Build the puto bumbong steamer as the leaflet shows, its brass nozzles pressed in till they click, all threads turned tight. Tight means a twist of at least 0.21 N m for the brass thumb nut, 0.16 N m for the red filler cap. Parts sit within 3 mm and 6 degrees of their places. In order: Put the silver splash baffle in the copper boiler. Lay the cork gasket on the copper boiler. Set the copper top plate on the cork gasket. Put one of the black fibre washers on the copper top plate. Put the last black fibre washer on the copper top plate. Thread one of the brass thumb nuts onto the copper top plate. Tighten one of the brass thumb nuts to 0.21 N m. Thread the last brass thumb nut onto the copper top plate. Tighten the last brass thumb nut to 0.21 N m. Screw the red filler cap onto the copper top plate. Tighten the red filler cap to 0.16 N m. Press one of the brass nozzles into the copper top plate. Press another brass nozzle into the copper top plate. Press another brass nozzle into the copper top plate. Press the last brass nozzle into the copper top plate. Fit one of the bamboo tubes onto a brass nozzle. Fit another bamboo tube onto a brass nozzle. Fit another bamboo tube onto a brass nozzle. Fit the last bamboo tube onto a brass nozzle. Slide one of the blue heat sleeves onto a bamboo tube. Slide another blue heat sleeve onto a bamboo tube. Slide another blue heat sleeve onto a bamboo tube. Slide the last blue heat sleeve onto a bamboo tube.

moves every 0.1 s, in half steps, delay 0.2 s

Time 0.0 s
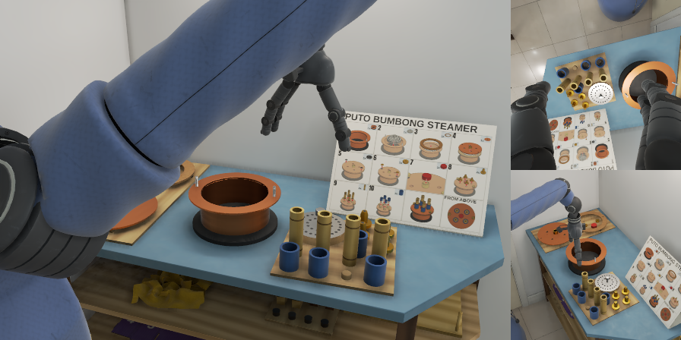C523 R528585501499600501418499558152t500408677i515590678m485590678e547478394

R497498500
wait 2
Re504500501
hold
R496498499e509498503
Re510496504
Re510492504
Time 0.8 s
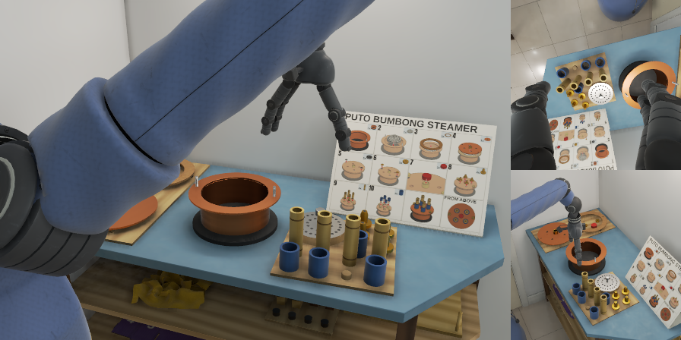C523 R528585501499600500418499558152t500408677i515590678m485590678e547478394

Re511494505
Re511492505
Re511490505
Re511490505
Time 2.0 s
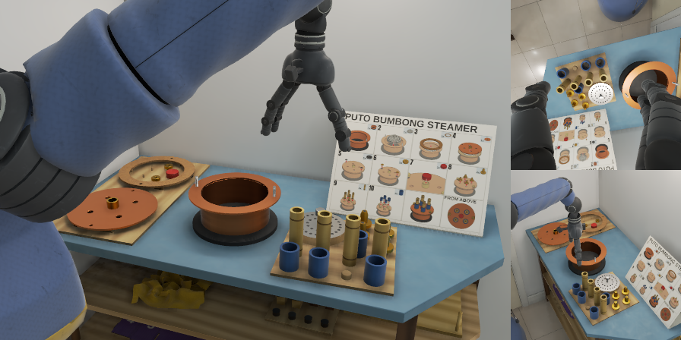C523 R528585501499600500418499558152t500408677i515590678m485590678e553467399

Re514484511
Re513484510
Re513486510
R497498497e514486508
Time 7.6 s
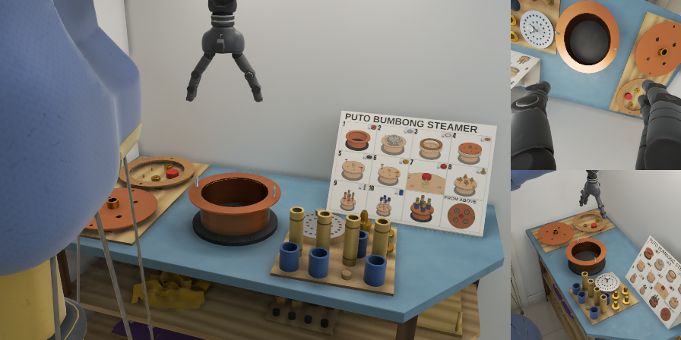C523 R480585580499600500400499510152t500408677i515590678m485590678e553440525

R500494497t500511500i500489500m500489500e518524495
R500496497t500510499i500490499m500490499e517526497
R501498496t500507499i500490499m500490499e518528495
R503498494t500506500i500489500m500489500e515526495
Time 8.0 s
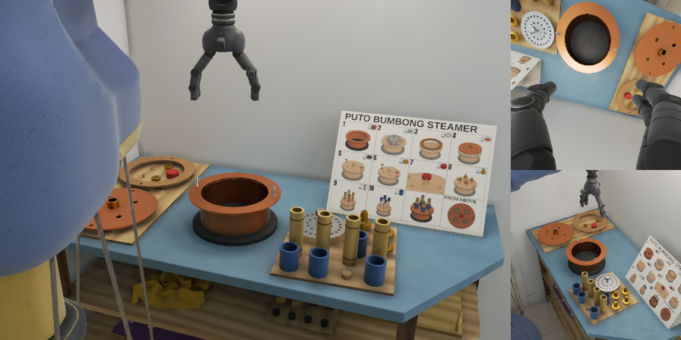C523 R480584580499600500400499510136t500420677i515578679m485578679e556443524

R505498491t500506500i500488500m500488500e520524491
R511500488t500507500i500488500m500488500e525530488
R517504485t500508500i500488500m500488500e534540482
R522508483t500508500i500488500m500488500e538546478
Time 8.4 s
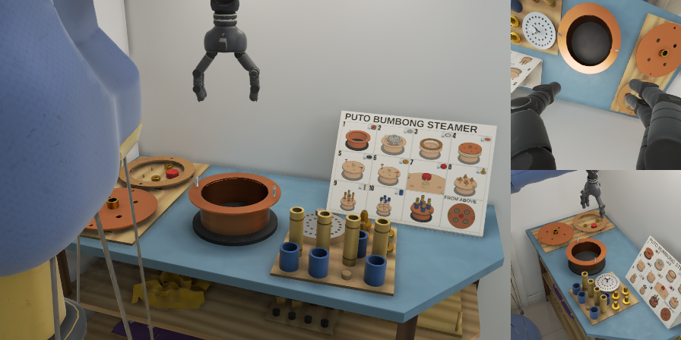C523 R482584579499600500400499510114t500428677i515565678m485565678e559447523

R528512480t500508500i500488500m500488500e538542475
R531514479t500509500i500488500m500488500e532526475
R532520475t500509500i500488500m500488500e528518474
R535522475t500510500i500488500m500488500
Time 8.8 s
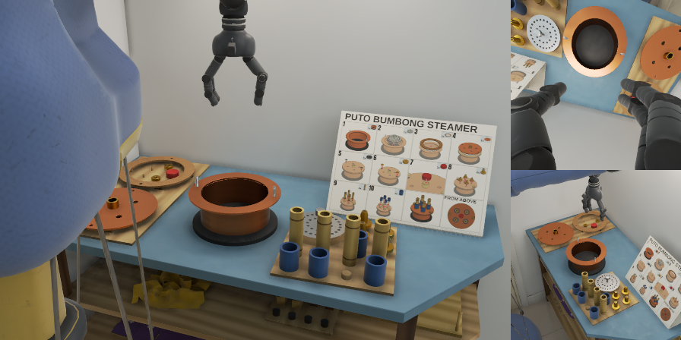C523 R488587575499600500400499510090t500438677i515550678m485550678e567455518

R539522474t500509500i500488500m500488500
R542526471t500511500i500489500m500489500
R542528471t500512500i500495500m500495500
R540530472t500512500i500496500m500496500e540550461
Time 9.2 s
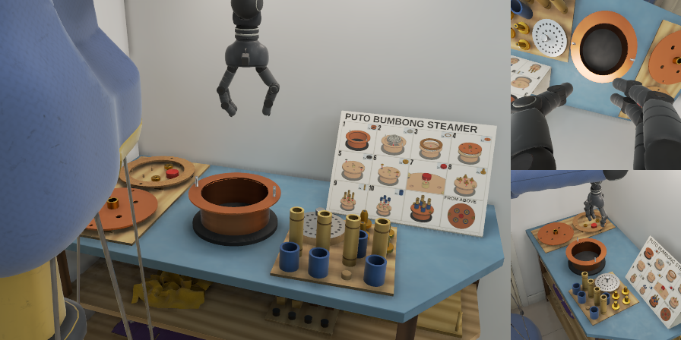C523 R497592570499600500400499510064t500449677i515536678m485536678e573459512

R540530472t500512500e540552458
R540532472t500503499i500496499m500496499
R539530474t500513496i500488497m500488497
R538530472t500503500i500499500m500499500
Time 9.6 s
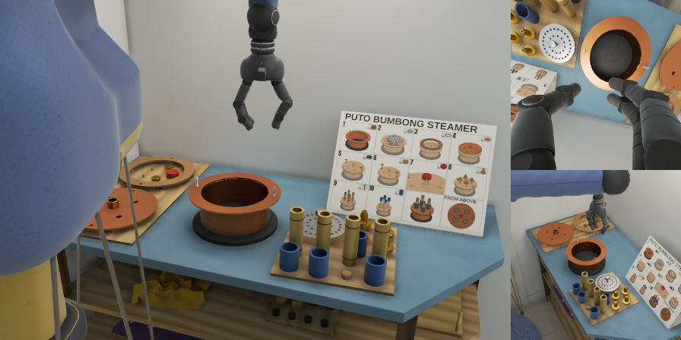C523 R505599565499600500400499510046t500462677i515531678m485531678e581467503

R538532472t500513497i500493498m500493498e530542457
R539532474t500498502i500506502m500506502e530550454
R540534472
R539534474
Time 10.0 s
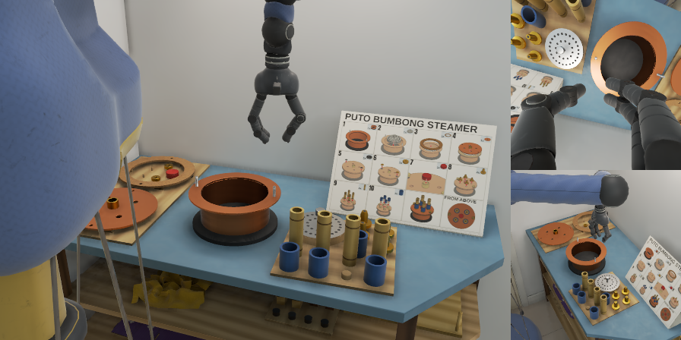C523 R515607558499600500400499510029t500473675i515524676m485524676e587474495

R536532474
R536534474i500501500m500501500
R536536474499498499500
R538536475
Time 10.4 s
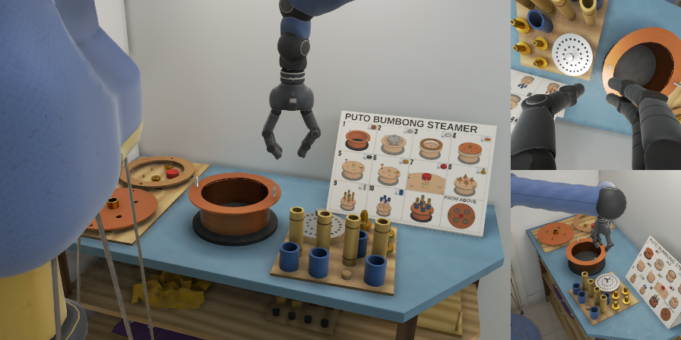C523 R524616553499600500400499510039t500469677i515530678m485530678e592481486

R538536475e520540456
R535536475e520538456
R532538475e515520467
R531536479
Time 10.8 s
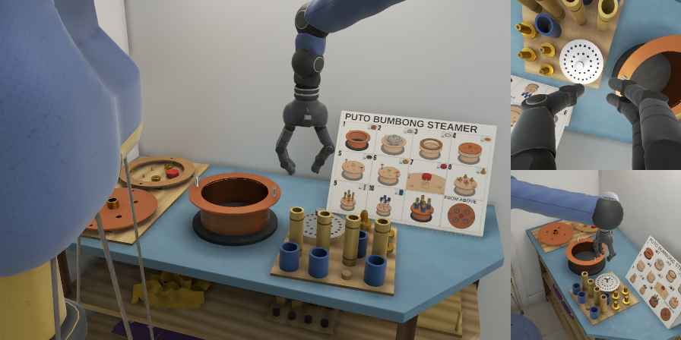C523 R533624548499600499400500509039t500468677i515530678m485530678e596487478

R528536480501500499500
R522534483
R519530485
R515528487
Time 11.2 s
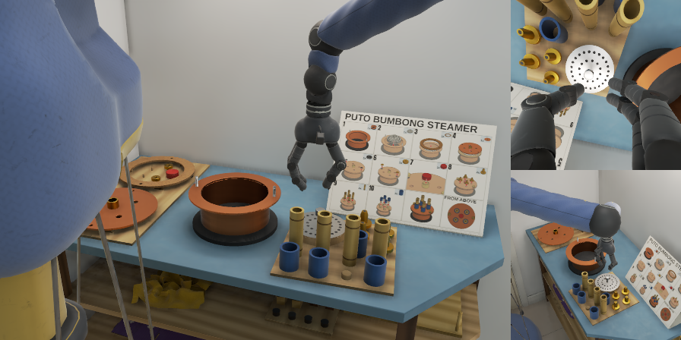C523 R540633543500600500400500509039t500468677i515530678m485530678e598491473

R510524490
R506520494
R503518494e501520493
R500516494e503526489
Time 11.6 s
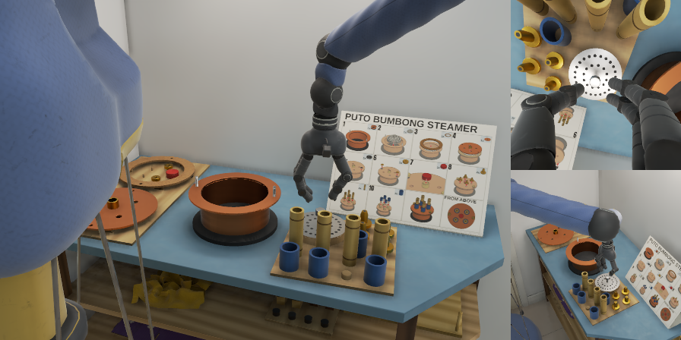C523 R544640541500600500400500509039t500468677i515530678m485530678e598493470

Re503514491
R499498499
hold
hold
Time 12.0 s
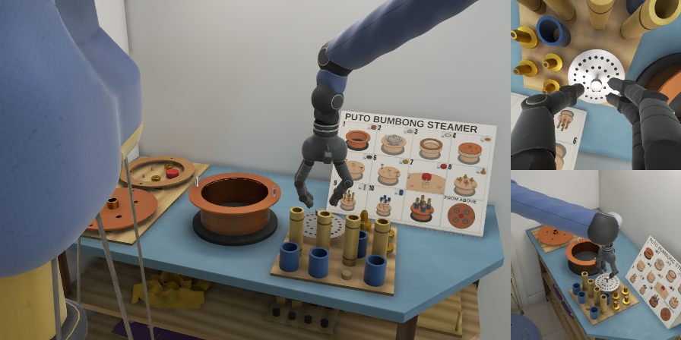C523 R544643541500600500400500509039t500468677i515530678m485530678e598497469

hold
hold
R497496497
R496494496
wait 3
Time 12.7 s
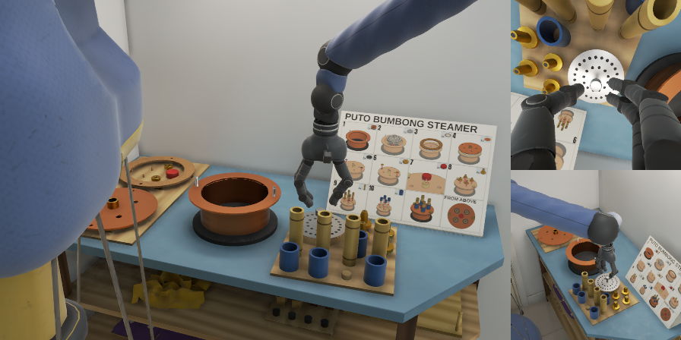C523 R544642541500600500400500509039t500468677i515530678m485530678e599497469

R500502503
R502510507
R500522506
R497530500
R496534499
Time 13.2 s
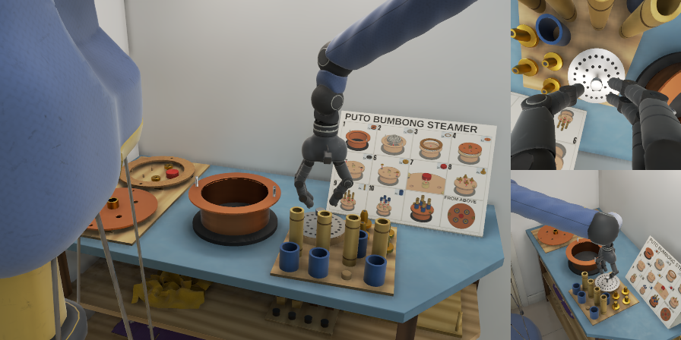C523 R544643541500600500400500509039t500468677i515530678m485530678e598497470

R497530497
R499516499
hold
hold
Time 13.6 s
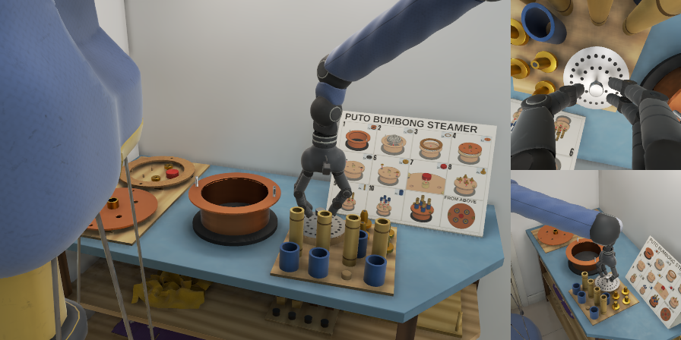C523 R544651542500600500400500509039t500468677i515530678m485530678e597501473

hold
Rt500505500i500495500m500495500
hold
Rt500505500i500495500m500495500
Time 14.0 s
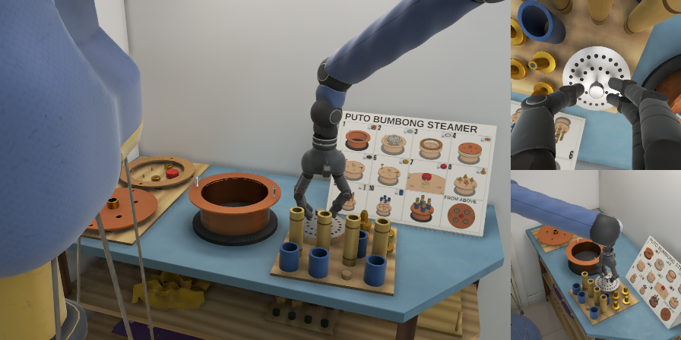C523 R544652542500600500400500509039t500468677i515530678m485530678e597501473

Rt500505500i500494500m500495500
Rt500505500i500495500m500495500
Rt500505500i500495500m500495500
Rt500505500i500494500m500494500
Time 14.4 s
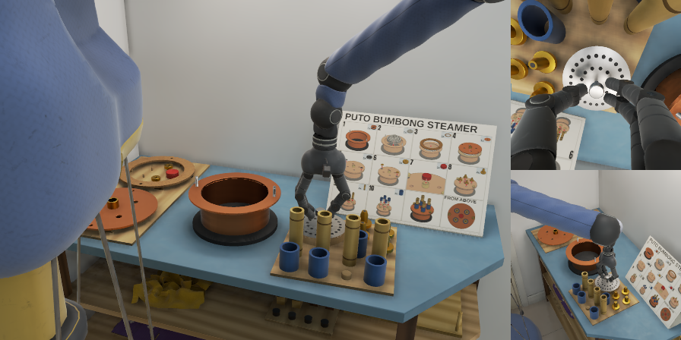C523 R544652542500600500400500509028t500474677i515524678m485525678e597501473

Rt500499500i500495500m500495500
Rt500499500i500499500m500494500
Rm500494500
Rm500498500
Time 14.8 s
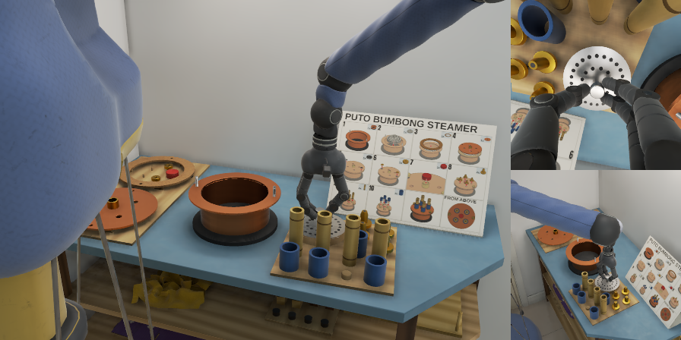C523 R544652542500600500400500509018t500478677i515519679m485518678e597501473

Rt500505498i500495498m500498498
Rt500509497i500492497m500495497
Rt500511496i500491497m500493497
R497486497t500508497i500493498m500495498
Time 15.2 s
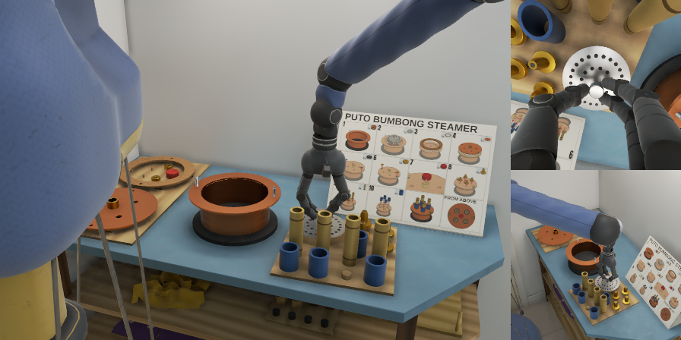C523 R544652542500600500400500509017t500478676i515518678m485516678e597501473

R497468497
R499446499e508476483
R499426499e511472474
R497406500t500508497i500492497m500494498e512466470
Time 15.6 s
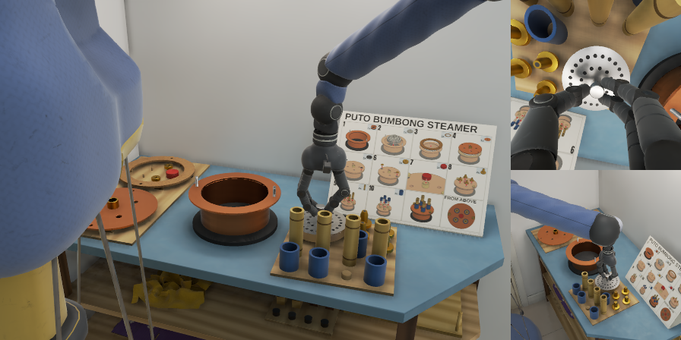C523 R544648542500600500400500509015t500479676i515518678m485515678e597500472

R496390499t500509497i500491497
R482386505t500511496i500490496m500493497
R456400511
R427422519e490478543
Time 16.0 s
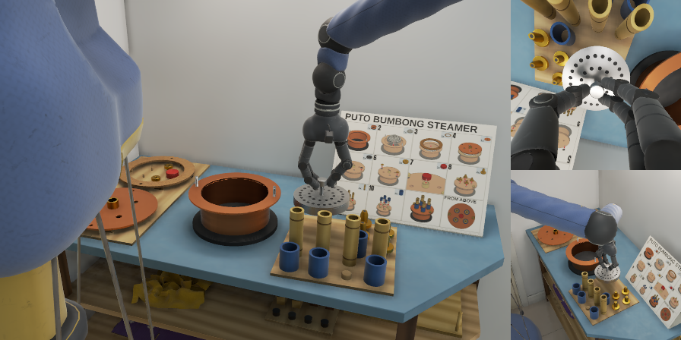C523 R544630542500600501400500509014t500479676i515518678m485515677e600493465

R397446524i500490497
R382470528
R378490527
R379504525
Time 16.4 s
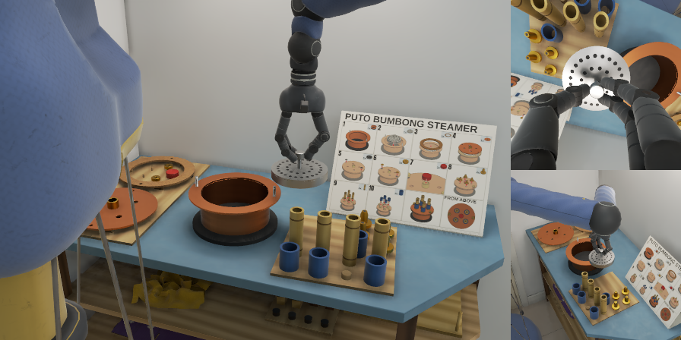C523 R530613545500600501400500509014t500479676i515517678m485514677e598488473

R380516524
R392526521e444504599
R408536518e447506585
R432538513e458522559
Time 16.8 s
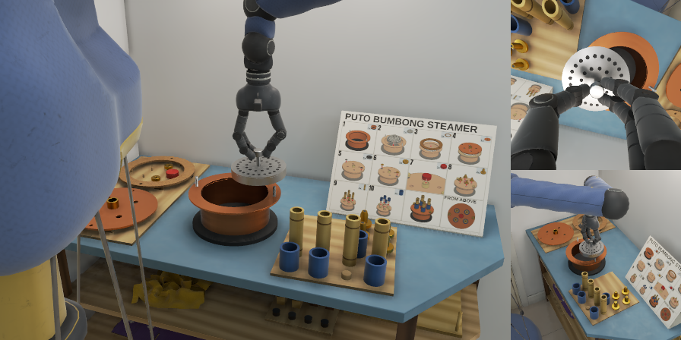C523 R500615552500600500400500509014t500479676i515517678m485514677e586490498

R459538505e477530530
R482526502e495518509
R494512497e500508500
hold
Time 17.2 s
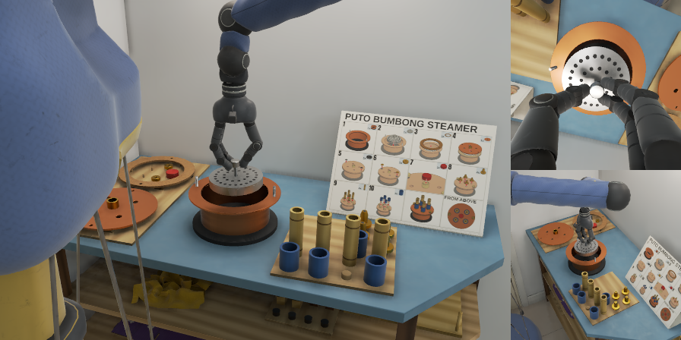C523 R488624555500600499400501509014t500479676i515517678m485514677e576493514

hold
hold
R497514503497500503500
R497536506496500504500
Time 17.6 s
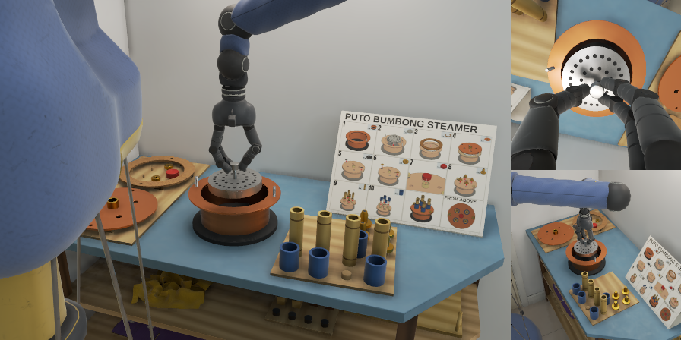C523 R488625555500600500400500509014t500479676i515517678m485514677e575494514

R499554501497500503500
R497566497499500501500
R497568497e490536507
R499562499
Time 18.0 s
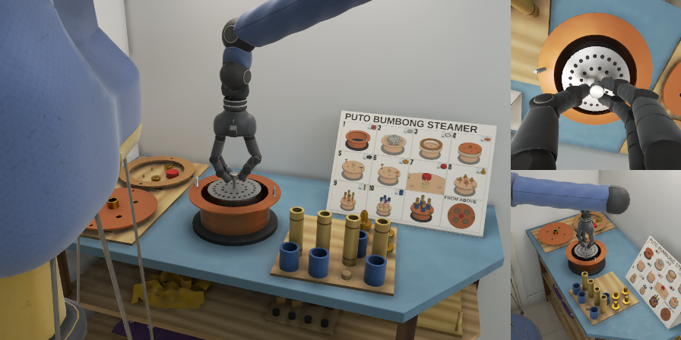C523 R488633557498600497400498509014t500479676i515517678m485514677e574499515

R497548497i500489496m500494498
R497534497
R499514499
hold
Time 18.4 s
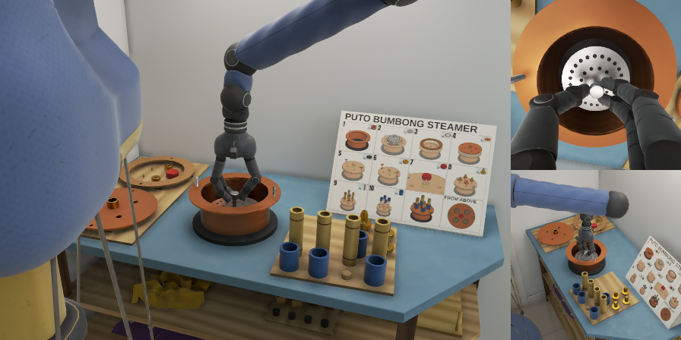C523 R488648556498600497400498509014t500479676i515517678m485514677e572507517

hold
hold
hold
R497494497
hold
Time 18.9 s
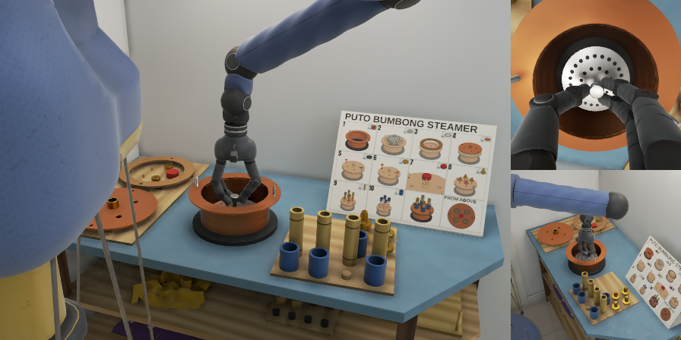C523 R488650556498600497400498509014t500479676i515517678m485514677e572508517

R500494497
R500498497
hold
R499500499
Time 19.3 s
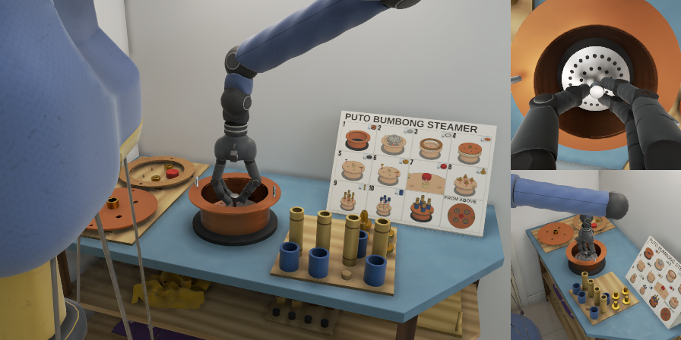C523 R488649556498600497400498509014t500479676i515517678m485514677e572508517

R499498499
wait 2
Rt500508497i500492497m500496499
Rt500503499i500497499m500499500
Rt500499500i500501500m500501500
Rt500498500i500502500m500502500
Rt500497500i500503500m500503500
Rt500496500i500504500m500505500
Rt500488500i500514499m500516500
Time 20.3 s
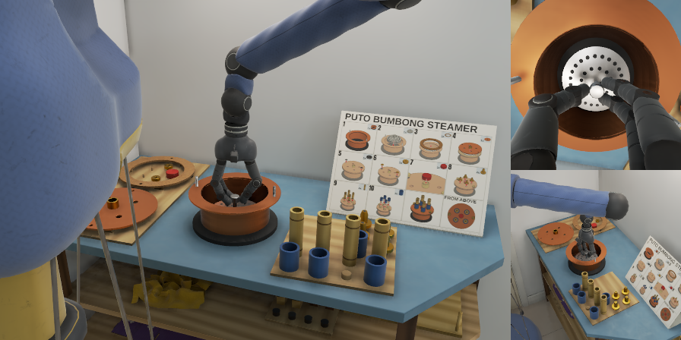C523 R488650556497600497400498509017t500478676i515519679m485515678e572508517

Rt500487500i500515499m500518500
Rt500491500i500512500
Rt500496500
R499494499i500502500
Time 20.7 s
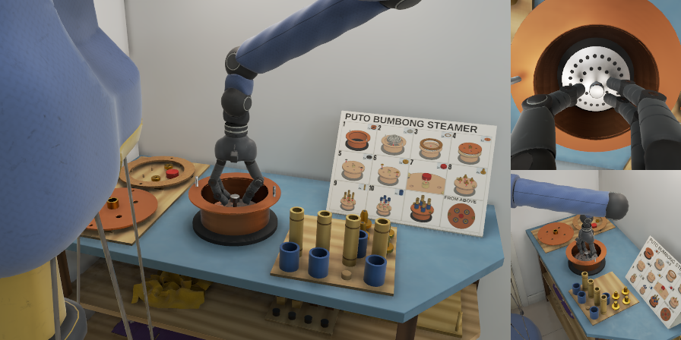C523 R488650556498600497400498509040t500467676i515530678m485528678e572508517

R499482499
R499464499
R496442499
R493428502e508458497
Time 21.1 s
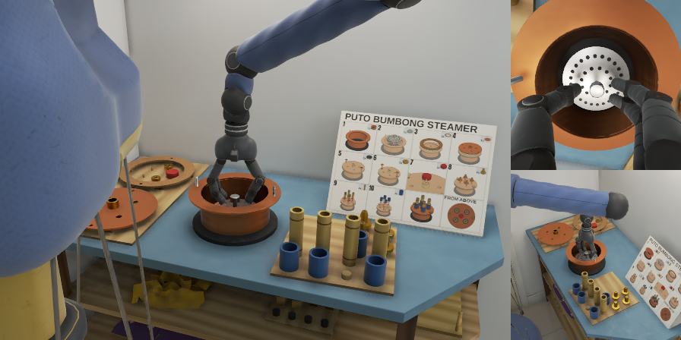C523 R488649556498600497400498509050t500463676i515536678m485535678e572507516

R483434509499496499500
R465446522499494499500
R434460543500488500500
R408472559501484499500
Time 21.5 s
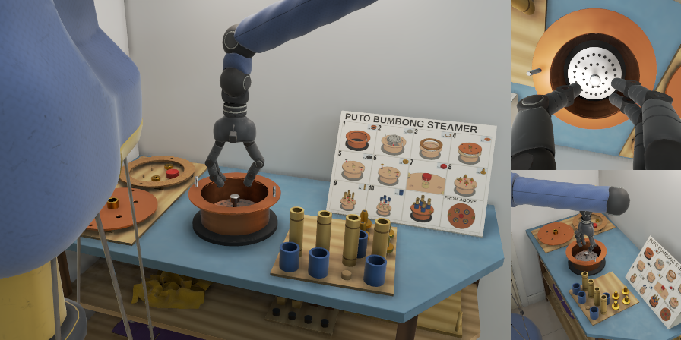C523 R487637556497600498400498509050t500463676i515536678m485535678e573500516

R394484568501482499500e411496587
R393496569501482499500e407500583
R394504568503480500500e401506577
R393510566501480501500
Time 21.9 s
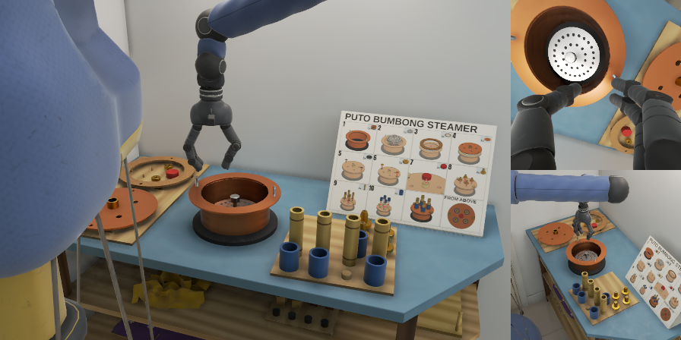C523 R469629569498600498400498497050t500463676i515536678m485535678e558498532

R395514566503482500500
R395518566503482500500
R394522568503482500500e391522553
R395526566503482500500e387516549
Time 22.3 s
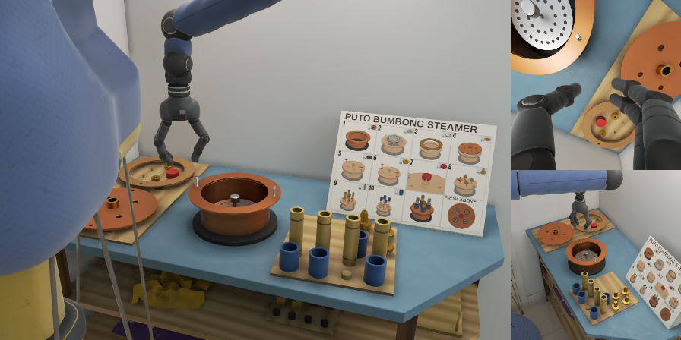C523 R446632585499600498402499482050t500463676i515536678m485536678e536500548

R395528566503480500500
R397530567503480500500
R400534565504482501500
R405538559504484501500
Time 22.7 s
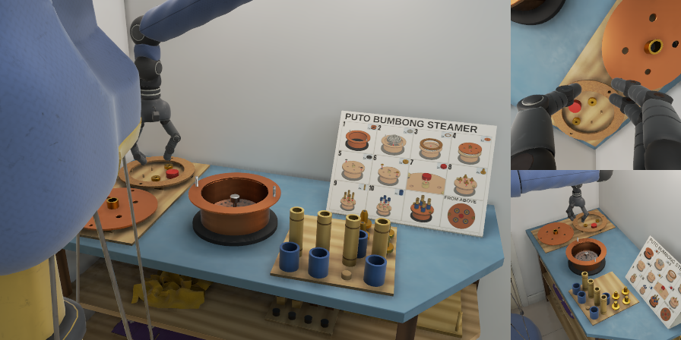C523 R426637598499600498405499470050t500463676i515536678m485536678e510504560

R421538551504486498500e396528514
R434538543504488498500e407526508
R455534529503492500500e435526502
R475526515
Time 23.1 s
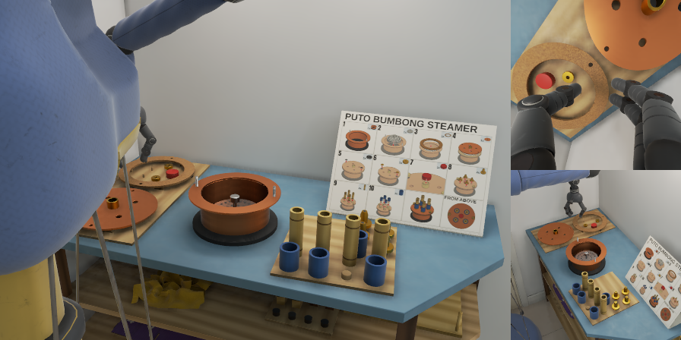C523 R405645613500600498409499458050t500463676i515536678m485536678e485510565

R490514504503498500500
hold
hold
hold
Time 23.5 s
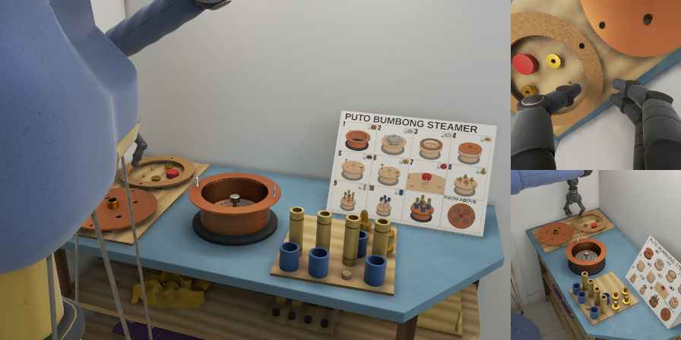C523 R396652619500600499412500453050t500463676i515536678m485536678e475514566

hold
R496504504
R495508509
R496508504
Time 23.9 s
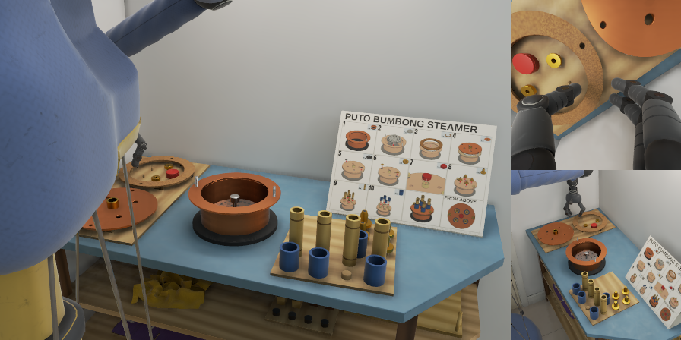C523 R396652619500600500412500452050t500463676i515536678m485536678e475514566

R497508500
R499522499
R499536499
R497534497
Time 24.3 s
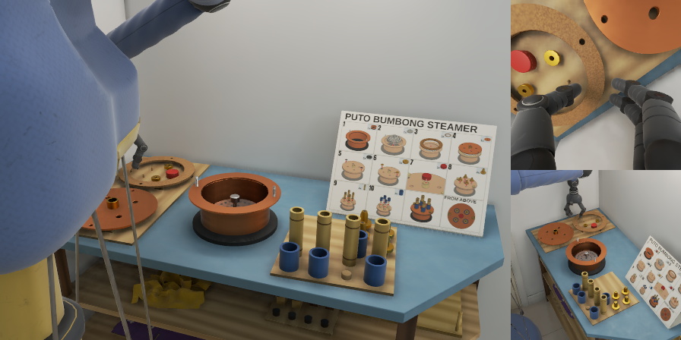C523 R396655620500600500412500452050t500463676i515536678m485536678e473516565

R497524497
R499512499
hold
hold
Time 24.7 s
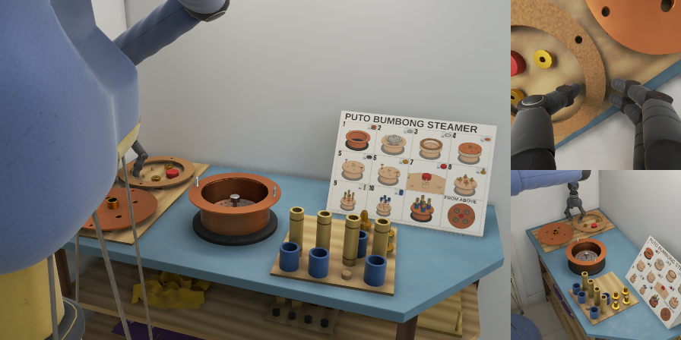C523 R396662620500600500412500452050t500463676i515536678m485536678e471521564

hold
Rt500505500i500496500m500496500
hold
Ri500496500m500496500
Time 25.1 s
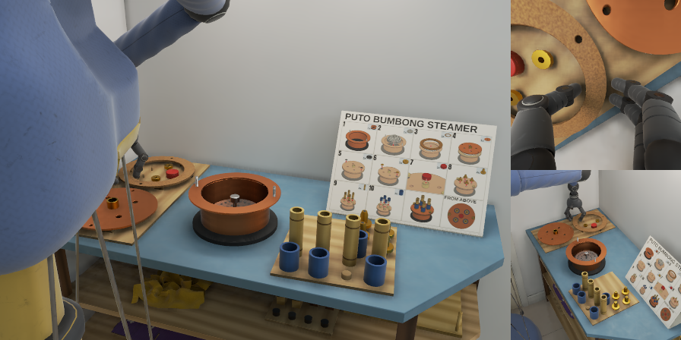C523 R396663620500600500412500452050t500463676i515536678m485535678e471522564

Rt500504500i500496500m500496500
Rt500504500i500496500m500496500
Rt500504500i500496500m500496500
Rt500504500i500496500m500496500
Rt500504500i500496500m500496500
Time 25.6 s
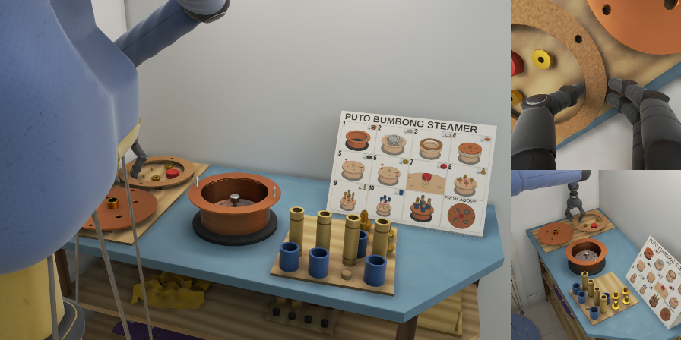C523 R396663620500600500412500452037t500470676i515530678m485530678e471522564

Rt500504500i500496500m500496500
Rt500499500i500500501m500500501
Rt500504498i500497499m500497499
Rt500510497i500493498m500493498
Rt500515495i500489496m500489496
Rm500490497
R499490499i500489497m500489497
R499476499
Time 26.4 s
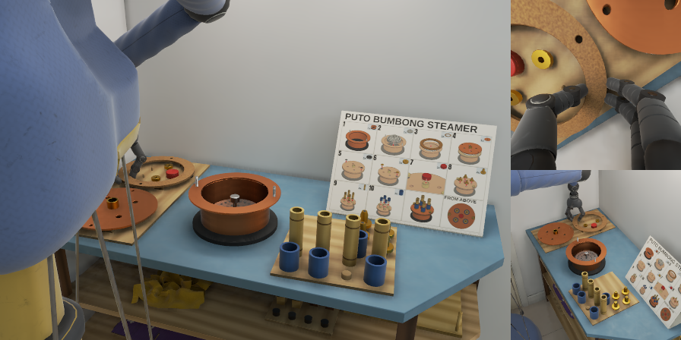C523 R396663620500600500412500452027t500476676i515526678m485525678e471522564

R504460496500504500500
R514442488500510500500e531466505
R533434479500520500500e555462503
R555432472500532500500e581468497
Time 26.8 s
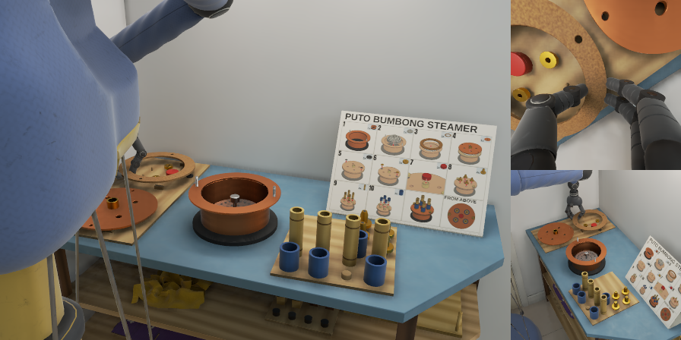C523 R397657620500600500411500455027t500476676i515525678m485525677e473519565

R568436463499540499500e593476489
R577444457499544499500e594482485
R580450457499546499500e597484479
R580456457497548500500e597492474
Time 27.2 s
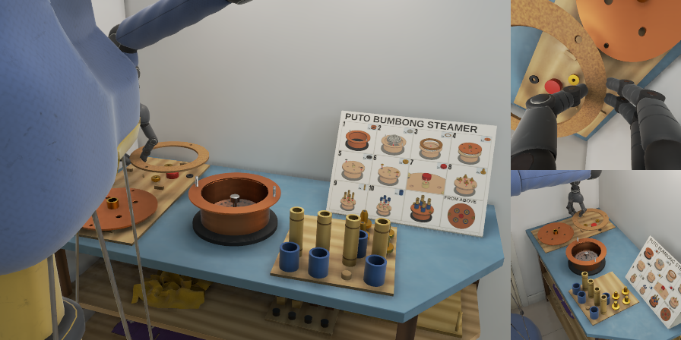C523 R407644614500600501403500474027t500476676i515525678m485525677e491511564

R584460456497550500500e594492471
R585462454499550499500
R587466453499548499500
R587470453499550499500
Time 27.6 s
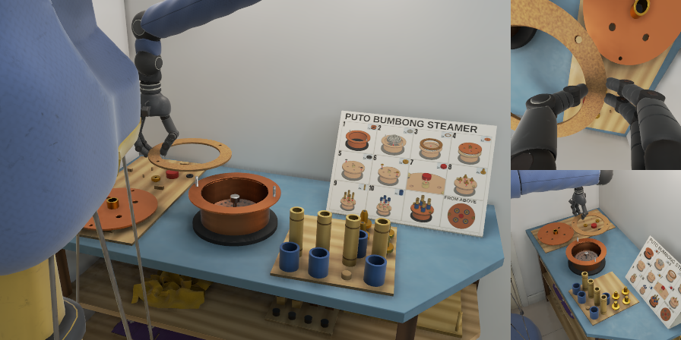C523 R428633604499600501401499515027t500476676i515525678m485525677e514507558

R589474453499552499500
R589478453499552499500e580474457
R589484453497552500500e573460459
R587486453497552500500e575478450
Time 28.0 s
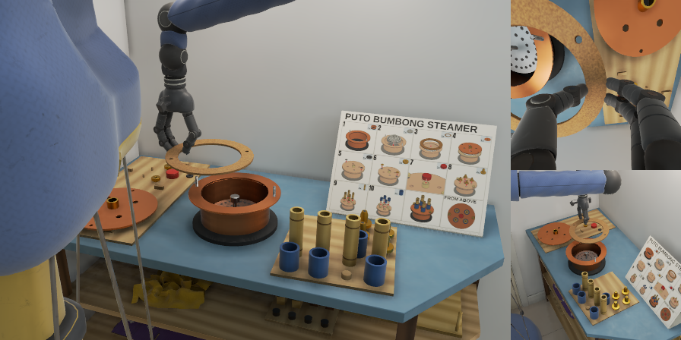C523 R445628595499600501412499548027t500476676i515525678m485525677e535506548

R584498453499548499500e576502443
R578512459499544499500e565512446
R560524466499534499500
R533530479499520499500
